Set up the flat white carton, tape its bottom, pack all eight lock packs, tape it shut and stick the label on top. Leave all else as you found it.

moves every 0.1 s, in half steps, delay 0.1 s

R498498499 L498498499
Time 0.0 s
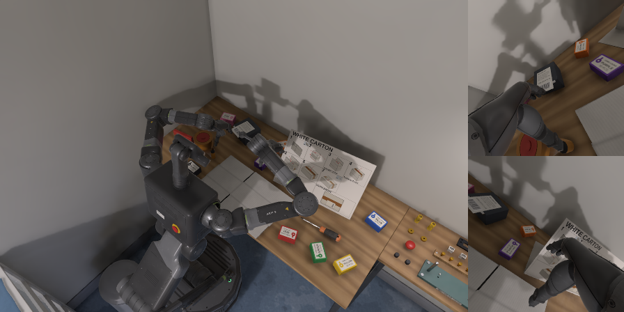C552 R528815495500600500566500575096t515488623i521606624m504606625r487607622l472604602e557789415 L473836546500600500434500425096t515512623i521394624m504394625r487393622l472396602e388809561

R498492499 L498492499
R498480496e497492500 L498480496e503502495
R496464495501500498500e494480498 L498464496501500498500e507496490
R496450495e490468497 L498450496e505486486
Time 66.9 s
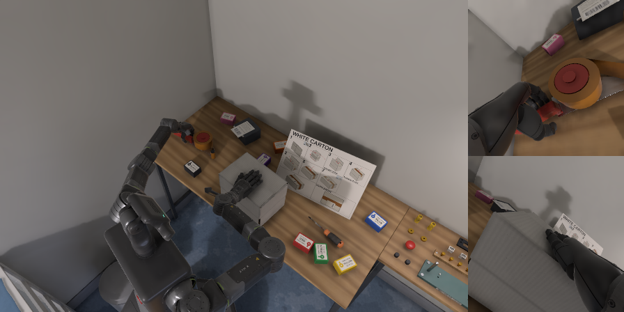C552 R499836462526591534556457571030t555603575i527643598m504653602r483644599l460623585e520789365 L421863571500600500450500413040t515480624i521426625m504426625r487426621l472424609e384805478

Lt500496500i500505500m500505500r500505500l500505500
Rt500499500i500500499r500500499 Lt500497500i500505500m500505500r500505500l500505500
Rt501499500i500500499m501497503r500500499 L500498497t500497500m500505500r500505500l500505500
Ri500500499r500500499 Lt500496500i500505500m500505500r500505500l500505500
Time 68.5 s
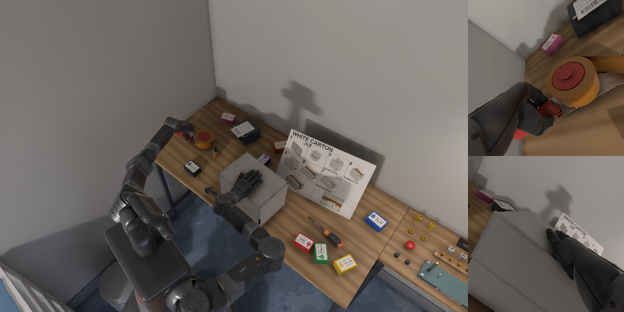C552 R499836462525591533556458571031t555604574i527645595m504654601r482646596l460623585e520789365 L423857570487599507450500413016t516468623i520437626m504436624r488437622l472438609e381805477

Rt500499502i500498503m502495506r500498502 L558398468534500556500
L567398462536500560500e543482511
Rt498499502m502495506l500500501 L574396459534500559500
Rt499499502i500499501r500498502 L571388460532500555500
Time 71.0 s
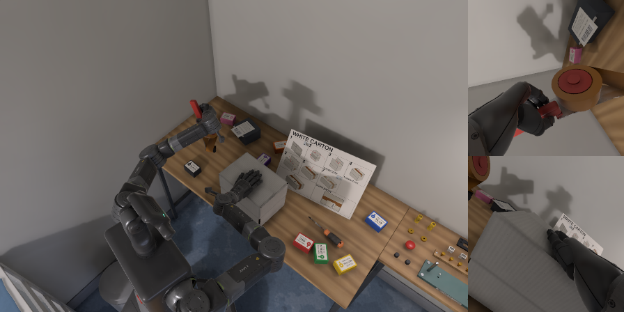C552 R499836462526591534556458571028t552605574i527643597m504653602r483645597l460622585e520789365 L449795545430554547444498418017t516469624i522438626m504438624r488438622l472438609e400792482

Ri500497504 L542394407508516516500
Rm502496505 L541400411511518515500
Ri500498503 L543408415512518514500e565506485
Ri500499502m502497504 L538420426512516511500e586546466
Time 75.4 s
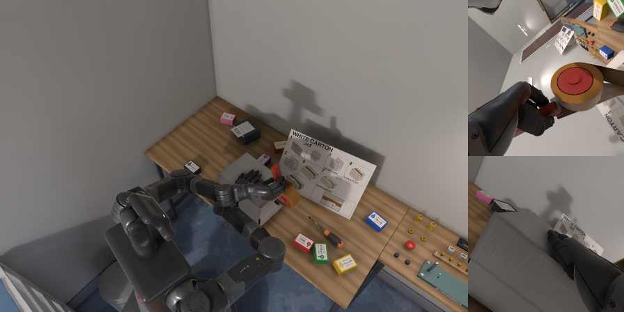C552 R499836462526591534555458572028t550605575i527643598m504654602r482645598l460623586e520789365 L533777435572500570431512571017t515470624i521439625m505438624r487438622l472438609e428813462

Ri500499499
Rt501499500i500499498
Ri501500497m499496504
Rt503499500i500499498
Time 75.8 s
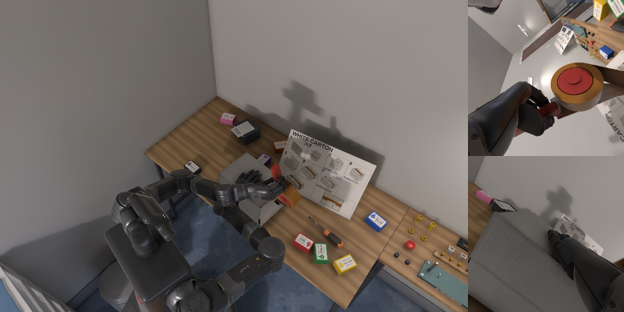C552 R499836462526591534555458572028t550606574i527644597m504653601r482644598l460623586e520789365 L533777435572500570431512571017t515470624i521439625m505438624r487438622l472438609e428813462

Rt502499501i501503495r500499500 L498496499
Rt501499501i500502500r500499500
Ri500502500r500499499
Rt500499501i499499503r500499499 L493498503509500509500
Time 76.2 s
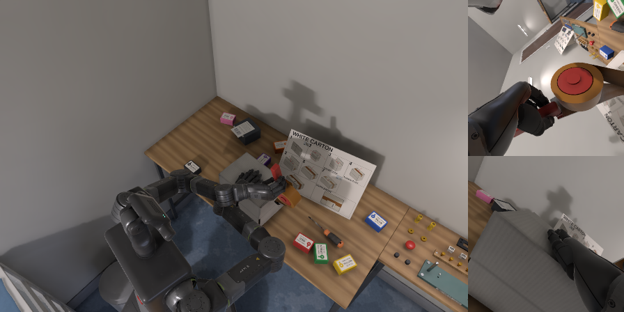C552 R499836462526591533555458572029t550606574i527646593m504653601r483644598l460623586e520789365 L533777435572500570431512571017t515470624i521439625m505438624r487438622l472438609e428813462

Ri499498503r500499499 L484498508524498522500
Rr500500498 L482498512536498536500
Rt501499502m499496505r499501497 L486498510543498543500
Rt502499502i500499501r499501496 L491498506545498544500t498473489i500522492r500502500
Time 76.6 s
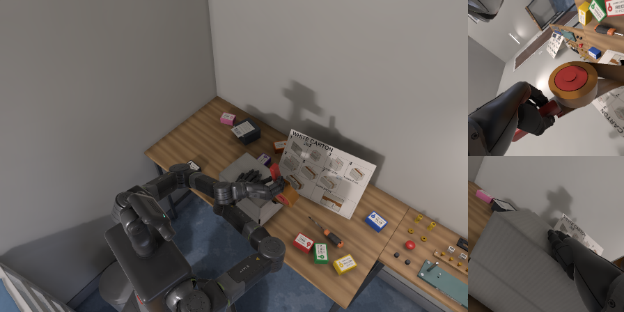C552 R499836462526591533555458572029t550605574i527644596m504653601r483645598l460623586e520789365 L530777437571500570430490571016t519467624i520436626m504438624r488441621l473440609e429801469

Rt501499502m499496505r499502495 L496498502546498545500
Rm499497504r499503494 L497498500546498545500t491476490i500525491r500501500
Rr500500499 L498496499547498548500t487476489i499523491r500502500
Rm499496505r500498503 L497494500536498538500t484477490m500502499
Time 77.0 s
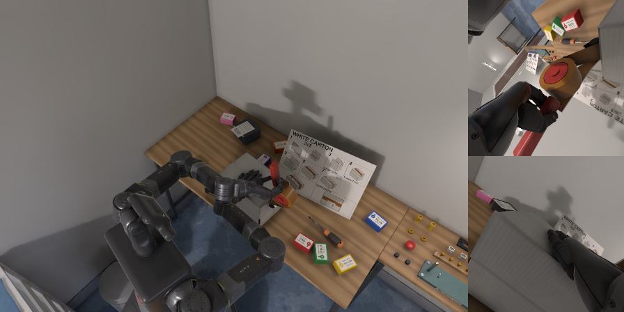C552 R499836462525591533555458572029t551605574i527644596m504654601r482647593l460623586e520789365 L530777437571499571437455563014t528465623i521433627m505440623r488442621l473440609e433790471

Ri500498502 L497490500t481478490
Rr501498504 L495490507497500498500t479480491r500502500
Rm499497504 L492492514474500474500t478480491i502526492
Ri500498503r500499502 L490496520460498459500
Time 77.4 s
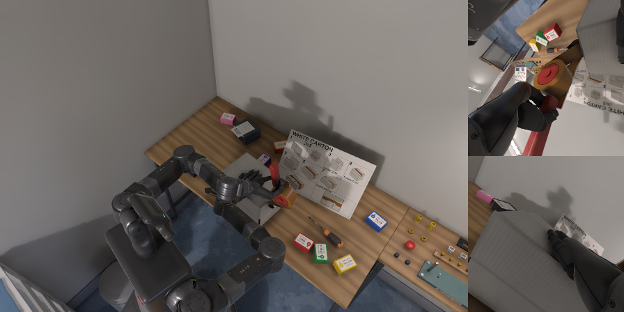C552 R499836462525591533555458572029t551605574i527644596m504654601r482645596l460623586e520789365 L530776437571500570443441557011t529463622i518432626m504441623r488445621l473440609e435785471

Rm499497503 L490496520455498453500t479480490i502526491r500499500
Rm499496504 L492494519455500453500
Ri500498502m499495505 L490494517453500452500i501528490m500506498
Ri500499501m499497504r501499501 L489492519453500452500i500528489m500507497r500501500
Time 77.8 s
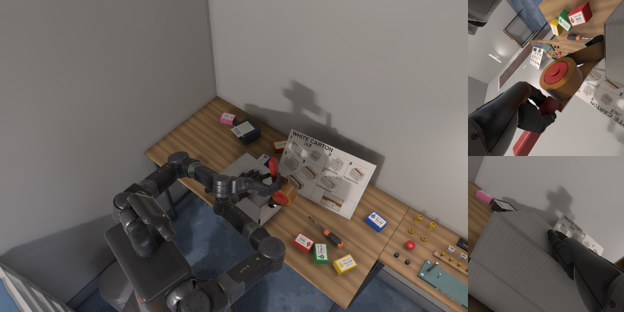C552 R499836462526591534556458572029t551605574i527644597m504653602r482645597l460623586e520789365 L528776441571500571431480569015t521465623i520433626m504438624r488443621l473440609e426801471

Ri500499501m499497503 L488490521457500454500t486477490i500526490r501504499
Ri500498502 L487486525460500459500
Rm499497503 L485482528465500463500
Rm499497502 L483476534467500467500t492472488i500518493m501505498
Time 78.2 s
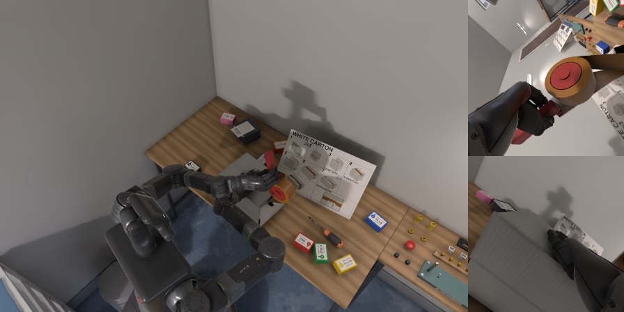C552 R499836462526591534556458572028t551605574i527643597m504653603r482645597l460623586e520789365 L526774445571500571431521569016t514470624i521439625m504439623r488441622l473440609e418816466

Rm499497502 L482474536472500470500
Ri500499501m499497502 L485478528479498478500i500514495r500507497
Rm500498501 L492488514t497469488i500512496m500503499
Rm500499500
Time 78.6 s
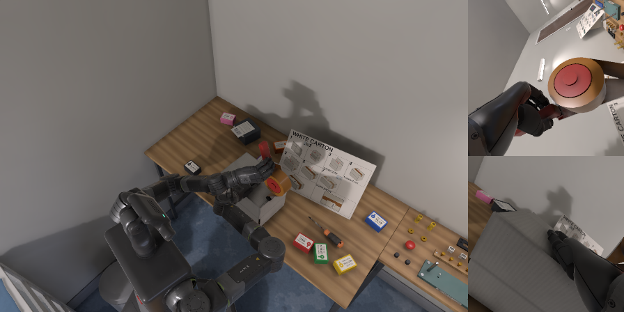C552 R499836463526591534556458572028t551605575i527643597m504653603r482645597l460623586e520789365 L523771452571500571436544563017t509473624i522443624m505440623r487439622l473438609e415822462

Rm500500499 Lt501468488i499508497
Rm500500497 Lt501467487l499502500
Rm500501496 Lt502467488
Rm500502495 Lt503467488
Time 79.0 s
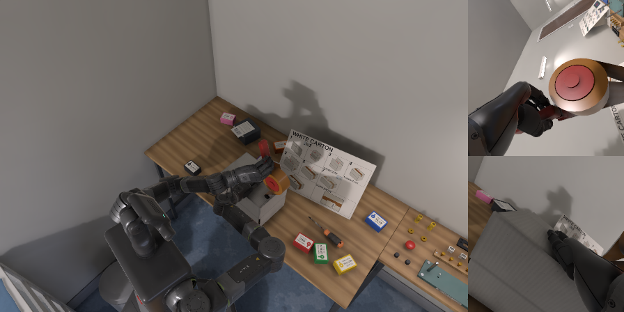C552 R499836462526591533556458572029t551605574i527644596m504654600r483645597l460623586e520789365 L523771452570500571436544563017t509473624i522443624m504440623r487439622l472437609e415822462

Rm500498500r500499502 Ll500503499
Ri500498503m500498503 L498498496t503467488
Ri500497503m500497505r500498503 Lt503467488l499503500
Ri500497504m500500503r500499501l500500499 Lt504467487l499502500
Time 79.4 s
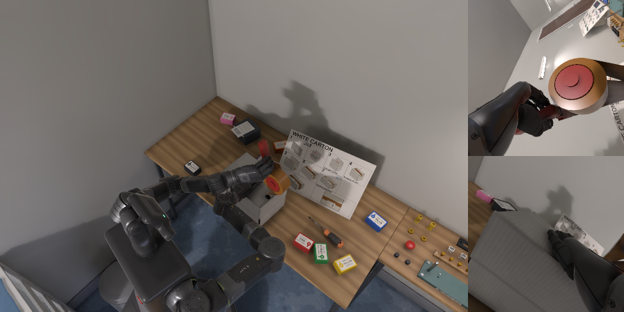C552 R499837462525591533556458572029t551605574i527644596m504654599r482646596l460623585e520789365 L523771452570500571436544563017t510473625i522442624m504440623r487439622l472438609e415822462

Rr500499501
Rm500499502 Ll499503499
Rr500498502l500500501 L505498493500500500500t504468487i499510496
Ri500496504l500500501 L522506484509500509500l499503500
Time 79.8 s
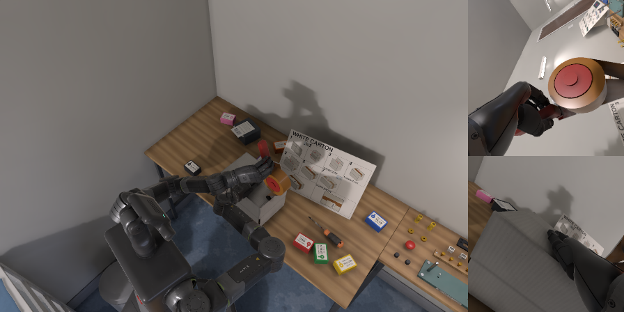C552 R499837462525591533556458572030t551605574i527644596m504655600r482646596l460623584e520789365 L523771452570500571436544563017t511472625i522442625m504440623r487439622l472439609e415822462

Rr500498503 L539516469517500517500e533470512
Ri500497503 L551522460523500524500
Ri500497503 L553524457523502524500t504469488i499512496r501508497
Rm500498502r500495505 L552522458523502524500
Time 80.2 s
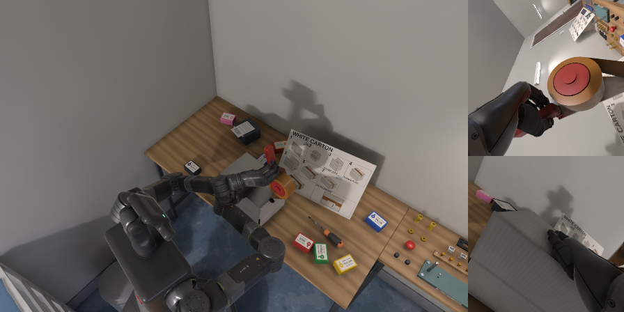C552 R499836462525591533556458572029t551605574i527644596m504655600r482646597l460623585e520789365 L531774446570500571432529567017t513471624i522441625m504439623r487440622l472439609e423816463

Rr500494506 L546520464520500520500
Ri500497504m501497503r500496504 L529512477513500512500
Ri500497504r500498502 L511504488
Rm500497503
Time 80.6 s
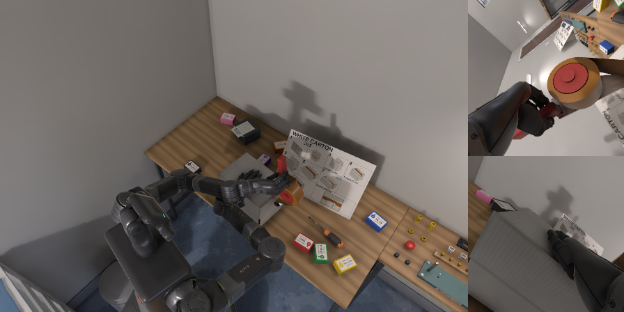C552 R499836462526591533556458572029t551605574i527644596m504654601r483645598l460623585e520789365 L538778441570500571430513570017t514471624i522440625m504439623r487440622l472440609e429812462

hold
Ri500497503
Rm500497504 Lm500504498l501500500
Rr499498502 L500496500500500500500
hold
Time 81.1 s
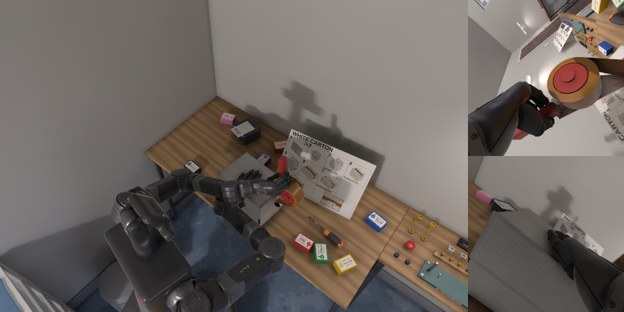C552 R499836462525591534556458572029t551605574i527644597m504654601r483645597l460623585e520789365 L538778441571500571430513570017t514471624i522440625m504439623r487440622l472440609e429812462

Rt500500501 L497496500i499514495r501508497l500502499
hold
Rt499500500m500496504
hold
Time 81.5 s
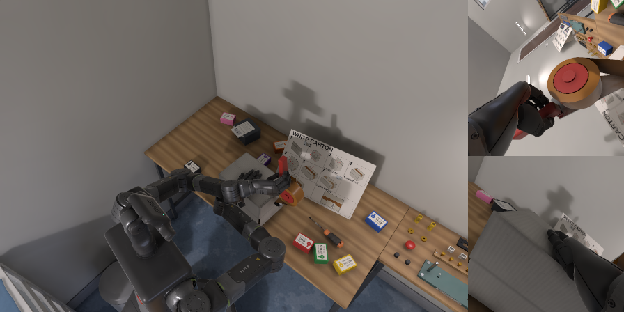C552 R499836462525591534556458572029t551605575i527643597m504654601r482645597l460623585e520789365 L538778441571500571430512570017t514471624i522440625m504439623r488441622l473440609e429812463

Rt500499501i499497503
Rr500498503 Lt503469488m500504499
Rt500499501 L493496500509500509500
Rm500496505r500497503 L480494503523500524500
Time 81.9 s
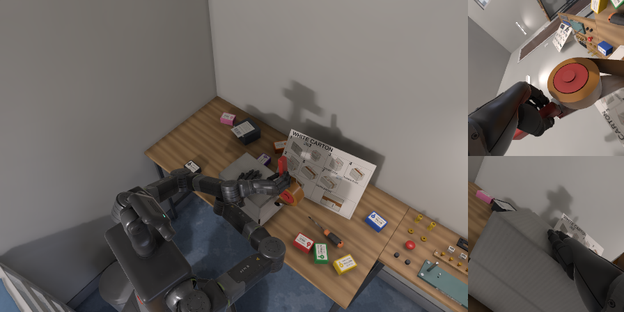C552 R499836462525591534555458572028t551605574i527643597m504654601r482645597l460623585e520789365 L538778441571500571430512570017t515471624i522440625m504439623r488441621l473441609e429811463

Rt499500501i500497504 L477492505536500536500
L479494505541500542500
Rt498500502r500498502 L489496502545500544500t499471488i498518493
Ri500497503m501496504 L496496499546500545500t496474489i498521492m500505498
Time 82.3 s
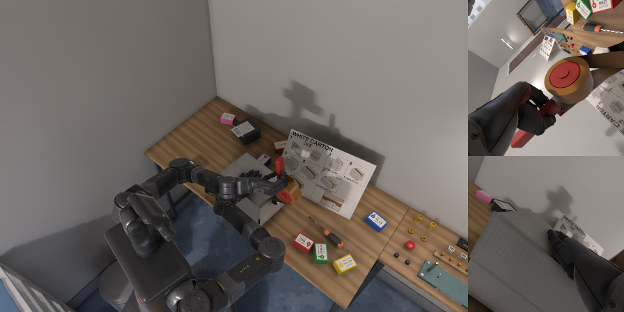C552 R499836463526591534555458572028t551606574i527643597m504654602r482645598l460623585e520789365 L535778442571500571430484570016t520468624i522436626m504439623r488444621l473441608e429800470

Rt499499502 L498496499545500547500t493475490i499524491
Rt500499501 L498496499545498547500t490477491r500499501
Rt501499501 L497494500535498537500t486477490i500523492m501503498r500497502
Rt499499501 L497492500t482478490m501501499
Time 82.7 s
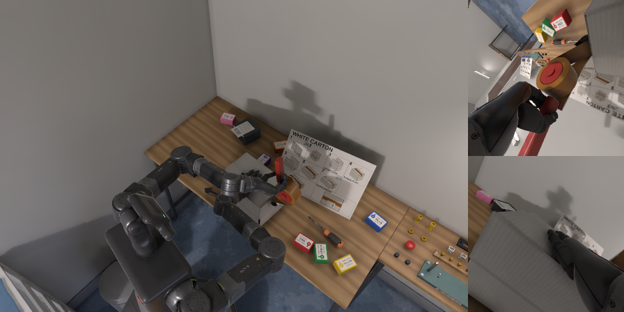C552 R499836462526591534555458572028t551605574i527643597m505653602r482645597l460623585e520789365 L535778441571500571443442557012t529465623i520433627m504443622r488447620l473441608e436782471

L495492507497500498500t479478490i501524492m500499500r500498501
L492492511474500474500
Rt498500502 L488494516460500459500
Rt499500502 L487494518454500455500
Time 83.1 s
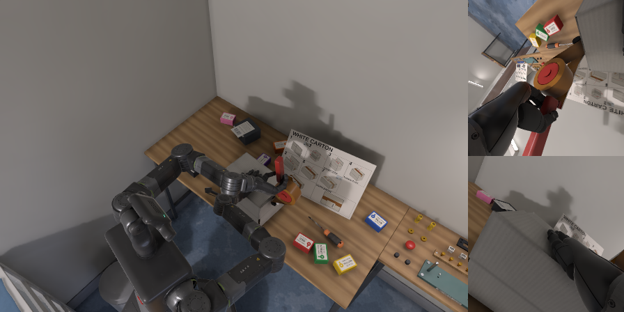C552 R499836462525591534555458572029t551605574i527643597m505653602r483645597l460623585e520789365 L534777442571500571441444559013t527464623i519432627m504441622r488445621l473441608e434783472

Rt498500502 L487494515453500452500t482479490m501503499
Rt498500501 L487494515453498452500
Rt500499501 L486492517453498452500t485478490i500527490m501507497
Rt500499501i499498502 L482486522453500452500i499525491r500503499
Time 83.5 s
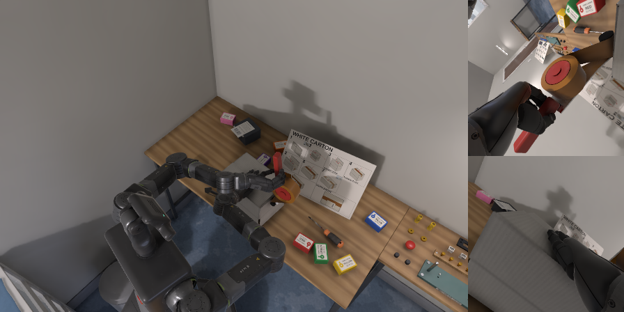C552 R499836462526591534555458572028t551605574i527643597m504653602r482645597l460623585e520789365 L532776446570501571429492570016t519466623i521434627m505438624r488442622l473441608e424804471

Rt501499501r500499502 L475478531450500449500i498522492r500505498
L466468544450500447500i498519493m500506498
Rt500499501m500496505 L469470539461500458500
Rr500499501 L482482522481500479500t495470488i499513495m500504499r501507497
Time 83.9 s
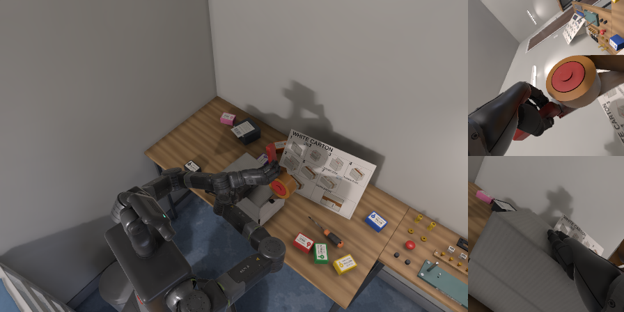C552 R499836462526591534555458572028t551605574i527643597m504653602r482645598l460623585e520789365 L527772453571501571435538565017t511472624i523441625m505440623r487440622l472440609e416820463

Ri500498503 L495492504495500494500t497469488i498509497m500503500
Rm500497504 Lt499468488m500502500
Lt500468488m500502499
Ri500498502m500497503
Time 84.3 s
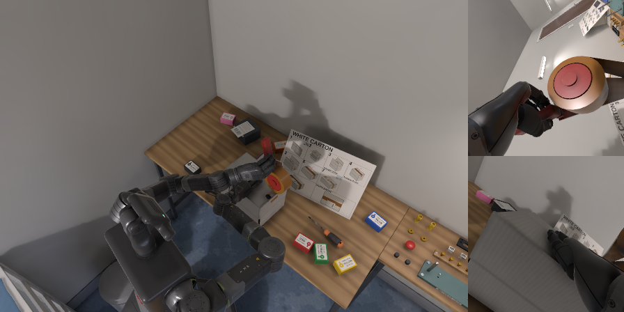C552 R499836462526591534556458572029t551605574i527644597m504654602r482645597l460623585e520789365 L526771455571500571437545563017t510473625i522442625m505440623r487440622l472438609e415821463

Ri500499502m500496504 Lt501468488i499509496
Rm500496505 L501496496m500503499
Ri500498502m500497503 Lt502468488l500503500
Ri500497503
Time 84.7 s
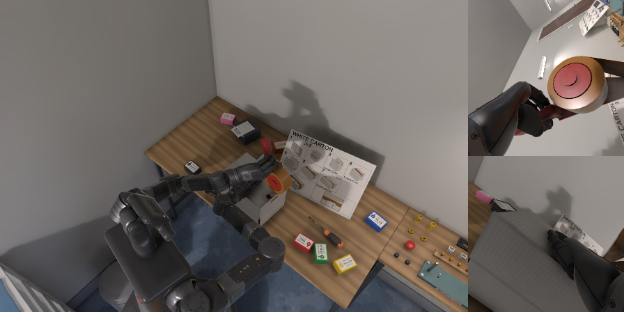C552 R499836462526591534556458572029t551605574i527644597m504653603r482645597l460623585e520789365 L526771454571500571437544563017t510473625i522442624m505440623r487440622l472439609e416821462

Lt503468488
Rt501499501i500498502m500497502 Li499509497
Rm501497502r500499500 Lt503468488
Ri500499501m501497501 L497498500498498499500t503468488
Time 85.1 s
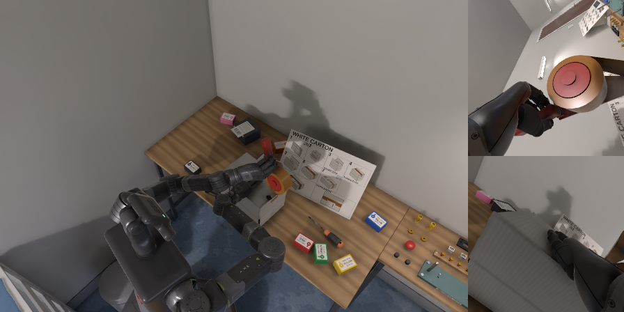C552 R499836462526590534556457571028t551605574i527643597m504653603r482645598l460623585e520789365 L526771454571500571437544563017t511473625i522442625m505440623r487440622l471439610e416821462

Rm500498501 L486504510497498493500t504468488
Rt502499501m500498500r500498502 L473510517498496489500i499510496
Rt501499502m500497501r500498502 L465512524501496491500
Rt502499502m500498500 L468510524507496497500t504468488
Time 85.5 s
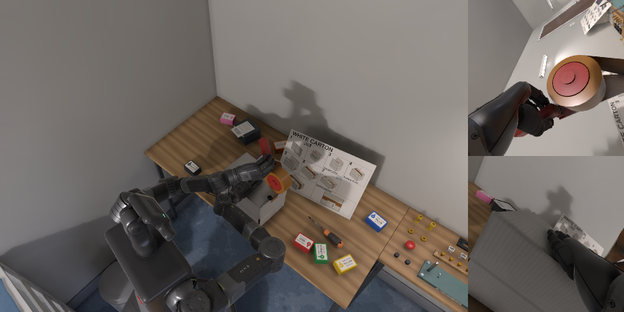C552 R499836462525591533556458572029t552605574i527644596m505654600r482645597l460623585e520789365 L523772457570498572438547562017t512472625i521441625m505440623r487440622l472439609e411825461

Rt500500501m500500499 L472508522514498508500i499512496
Rt499500501m500497504 L476512520520500517500t503470488r501507497
Ri499497503l500500499 L479510519529500525500
Rt498500500m500497505r500498503 L478512521529500528500t500472489i499517494m500505498l501499500
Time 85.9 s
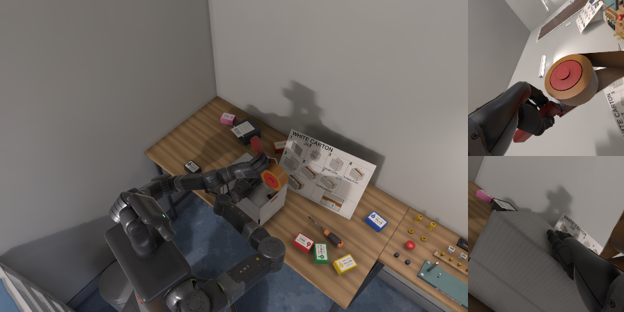C552 R499837462525591533556458572029t551605575i527644596m505654600r482645596l460623585e520789365 L517774461569494572434537566017t516469624i521437626m505439624r488442621l472441609e402819468

L471510531
Rt498501500i500497504m500497505l500500501 L466506534t495474490i499521492r500503499
Ri500496504m500498503l500500501 L475500524t493475490i500523492r500501500l500501500
Rm500497504r500498503 L490498510
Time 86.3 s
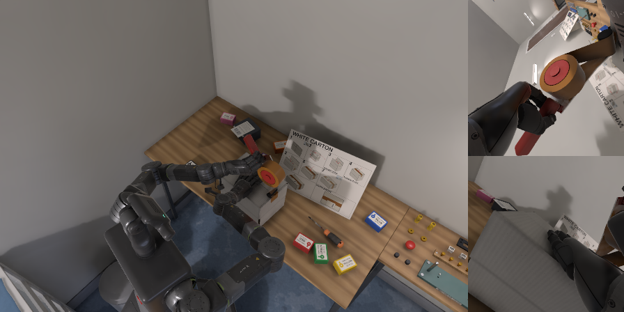C552 R499837462526591533556458572029t550605575i526644596m504654601r482645596l460623585e520789365 L511776467570494571431523569016t520468624i520435627m504439624r488445620l473440609e393811474

Rt502500500i500496504m500496505 Lt491475490
Rt505499500i500496505
Rt503499500m500495505
R506494502m500495505 L494500498503500502500
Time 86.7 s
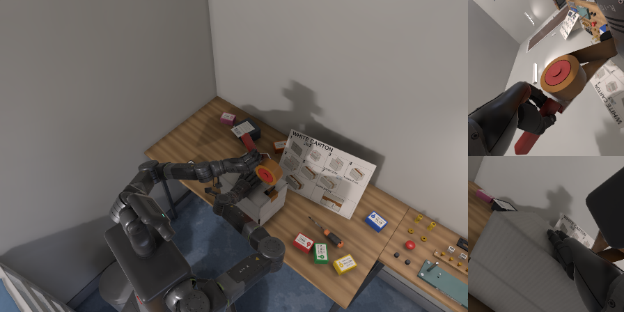C552 R499837462526591533556458572029t552605575i527644596m504654601r482646597l460623585e520789365 L511776467570494571432524569016t520468624i522435627m504440624r488445620l473441609e393812474

R513474507t502499500 L487496498t489474489
R485468480m500496505 L482494502506502502500
R434476431i500500501m500499502r500500499e507492493 L482496504
R403494406i500503497m500503497r500501498e501510496 L481500509
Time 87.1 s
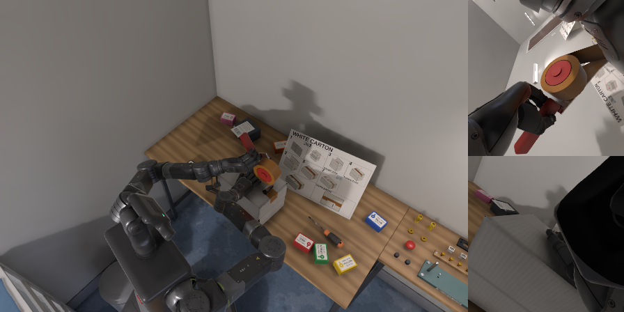C552 R499833462525591532556460572026t554604575i526640600m504650606r482644599l460623585e520787365 L509775468570493571432523569016t520468624i522435627m504439624r488445620l473441609e391811475

R419510417e494516501 L480498510t488475489m500505497
R453524449i500500499m500503497 L480500518
R479528478i500499500 L478500524
R495524494 L471502533
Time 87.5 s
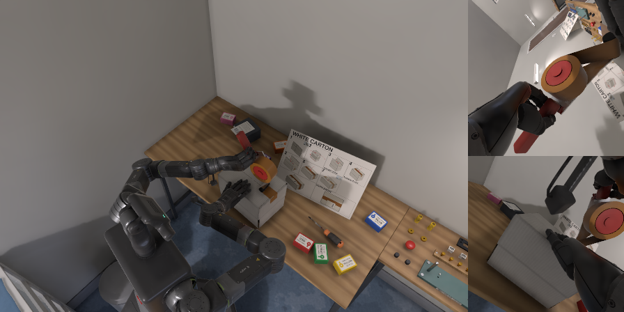C552 R484835447525592532556460572029t555604575i526641600m504654602r482645597l460623585e520791364 L505775471570492571432523570016t519468624i522435627m504439623r488445620l473441609e384808476

R500516497i501501498m500497502 L459500544
Ri501501499r500499501 L449500554i498522492
Ri501501499m500498501 L445500559
Rr501499502l500501499 L444500561i499523491
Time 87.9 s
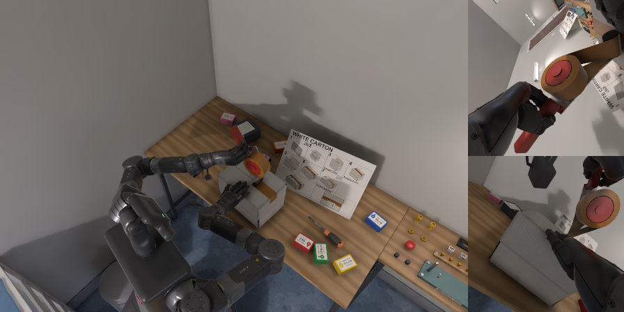C552 R484836447525591533556458572031t555604575i526644596m504655600r482646596l460623585e520792364 L498775478571492571432523570016t519468624i522435627m504439623r488445620l473441609e375805476

Ri501499500m500498502 L447498560
Ri501499500m500498502l500501499 L448500559
R500506497i501498501m500499502r501497504 L450502556
Ri502498501 L452502554
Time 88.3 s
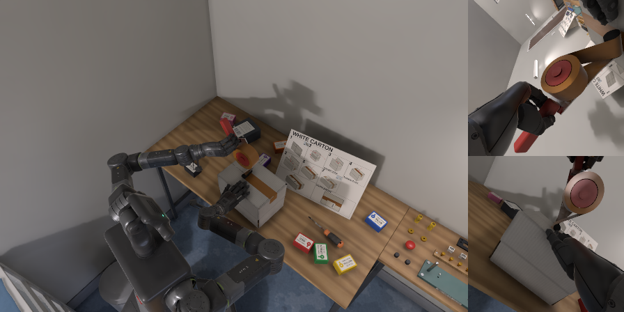C552 R484837447526591533556458572032t555604575i526645595m504655599r482647595l460624584e520792364 L486775492571492570433523570016t518468624i522435626m504439623r488444620l473441609e358797474

Ri502498500m500498503r500496504 L455502549
Ri502499500m500496505 L459500547
Ri501500498m500495506r500496504 L461500544
Ri501499499m500495507 L474498533492498494500
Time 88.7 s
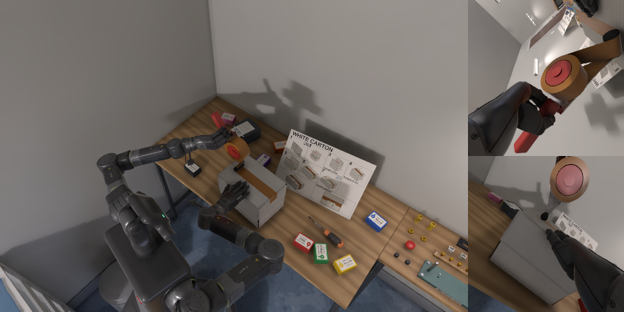C552 R484837447526591533556458572032t555604575i528645594m504656599r482646595l460624584e520792364 L477775501571492570433523570016t518468624i522435626m504439623r488444620l473441609e350794471

Ri500499499m500494507r501496505 L490496517478498479500
Ri499498503m501494507r501495506 L501496508469498471500
Ri499498504 L503498510469500471500
Rm501494507 L497502515477500476500t492472489i498518493m501506498l500499500
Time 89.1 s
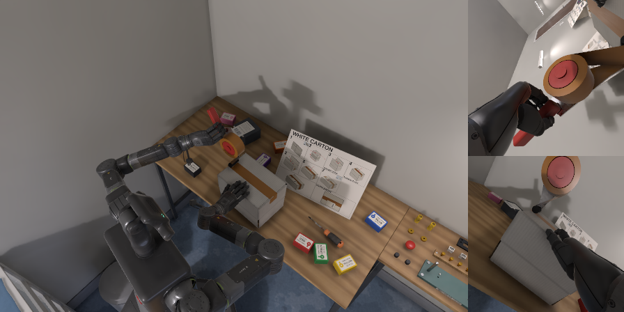C552 R484837447526591533556458572031t555604575i528644593m504655600r482646596l460624584e520792364 L474774505570493572436539566017t515470624i522438626m504439623r488442621l473441609e352803468

Ri499499503m501493507r501495506 L490512517484500484500i498516494l498500500
L488522516
Ri499499502m501494506 L493532510t497470489i498514495m500505498r501506498
Ri499498502m501494507 L499532504
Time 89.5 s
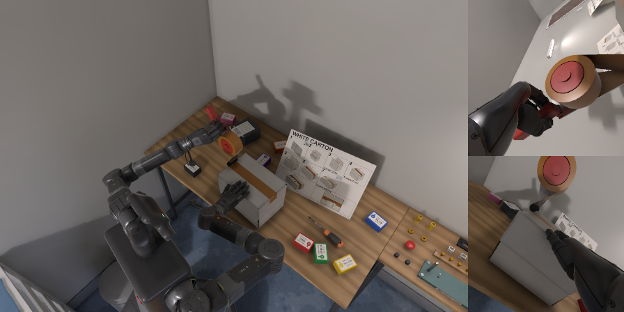C552 R484836447526591533556458572031t555604575i527645596m504654601r482645597l460624584e520792365 L472776508569493572442554561017t511471624i522440625m505439623r487440622l471440610e355814464

Ri499499501r501496504 L504522498500500503500t500471489i499516494l501500500
Ri499498502m501494507 L507516497t503471489
Ri500498502 Lt505471489
Rr501496505
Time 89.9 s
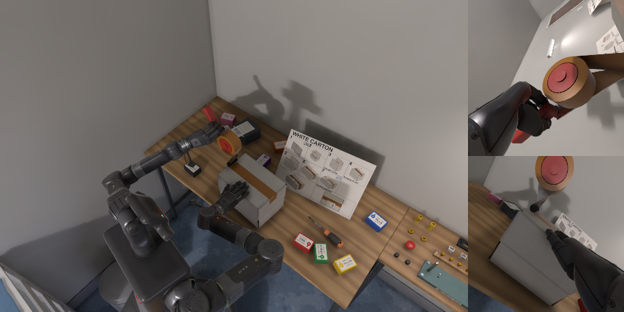C552 R483836447526591533556458571031t555604575i527644596m504654601r482645597l460624584e520792365 L471778509568493573442554561017t507470624i520438626m504439624r488440622l471440610e355815462

Ri500498503 L511514495497500500500t506471489
L513518489488500489500
Rr501497503 L517524483476498478500t508471489
Ri500499501 L521528478468498470500t511469488m500504499r500505498l502501499
L516512482473496469500
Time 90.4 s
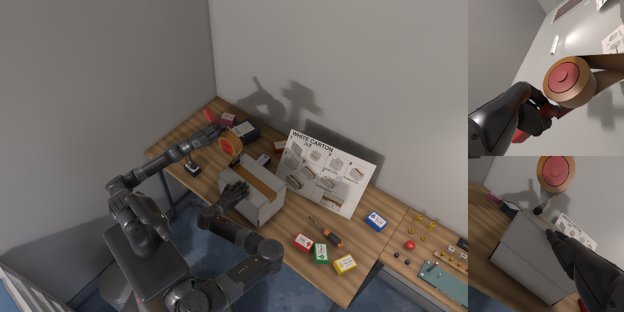C552 R483836447526591533556458571031t555604575i527644596m504654601r482645597l460624584e520792364 L472781508568494573446563556017t510471624i520438626m505439623r488441622l471440610e359822458

Rr501495504 L509510487484498478500
Ri499498502r501495505 L502510494497500493500t506469487m500504498l500501500
Ri499497503m501493506 L496508502515500513500
L493508507527500527500
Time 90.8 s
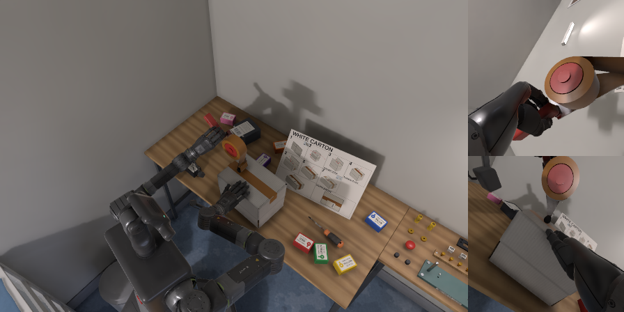C552 R484836447526591533556458572031t555604575i527644596m505654601r483645597l460624584e520792365 L474784505566493575454575547017t510470624i521439626m505439624r487440622l472440609e366833450

Rm501493507r501495506 L493512507531500529500
Rm501492508 L493514507524500525500t502471488i499521492m500505498r501503499l501501500
Ri499498503r501496505 L488502513517500517500
L481486523511500513500t497472489i500524491
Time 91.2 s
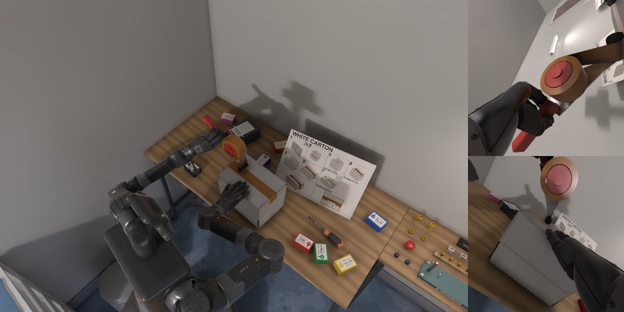C552 R484836447526591533556458571030t555604575i527643596m505653602r483645598l460624584e520792365 L472786507567491574443557559018t515469624i520434626m504438624r488443621l473441609e357823456

L471466533507500507500
Ri499498502r501496504 L470462532505500506500t494472488r500502500
Ri499499501m500492508 L479470522
hold
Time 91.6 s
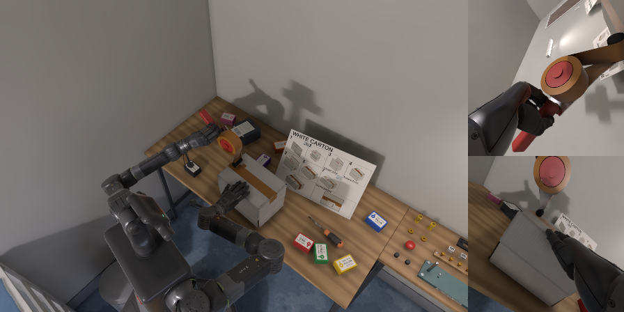C552 R484836447526591533556458571030t555604575i527644597m505653602r483645598l460624584e520792365 L467782512568491573441552561017t514469624i522435626m504438624r488443621l473441609e353816460

Ri499498502m501492509 Lt495472488i498522491r500505498
L502494497502500501500t502468488i498510496m500502499r501508497l501504499
Rm501492508 Lt507466488i498503499m500499501
Rm501493507r501497503 Lt507465488i499505499
